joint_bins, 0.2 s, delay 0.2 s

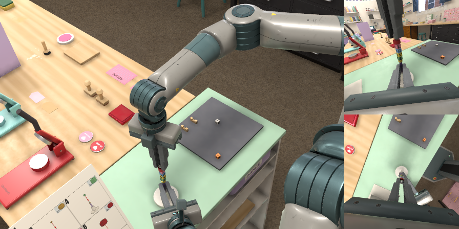R joints 86 -14 -93 78 -94 88 164, 503 236 979, 0 0 -100, -95 -30 0, 13. L joints -21 40 -10 126 -144 24 -5, 498 240 867, 81 -48 -34, -51 -86 -1, 9. Torso joints 771. Base. Camera -4 624 1833, 52 -46 -72, -73 -68 -8

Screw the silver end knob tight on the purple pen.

129 128 127 127 129 126 47 46 128 128 128 128 128 128 128 0 128 128 128 128
